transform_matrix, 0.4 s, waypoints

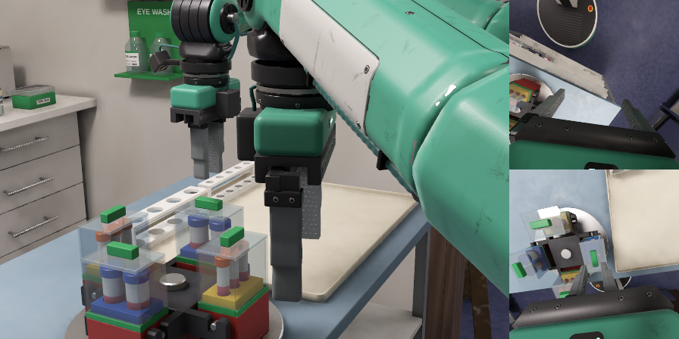R 566 -82 1077, 1 1 -100, -29 -96 -1, 26. L 379 328 1133, 0 0 -100, 0 100 0, 110. Base. Camera 306 843 1354, 20 -94 -28, -98 -20 -2
right matrix: 0.956 -0.294 0.014 0.566 -0.294 -0.956 0.008 -0.082 0.011 -0.012 -1.000 1.077; gripper: 0.026
left matrix: -1.000 0.000 -0.002 0.379 0.000 1.000 0.000 0.328 0.002 0.000 -1.000 1.133; gripper: 0.110
base: 0.000 0.000 0.000

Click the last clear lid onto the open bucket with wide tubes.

right matrix: 0.956 -0.294 0.013 0.536 -0.294 -0.956 0.011 -0.098 0.009 -0.015 -1.000 1.152; gripper: 0.062
left matrix: -1.000 0.000 -0.002 0.379 0.000 1.000 0.001 0.328 0.002 0.001 -1.000 1.133
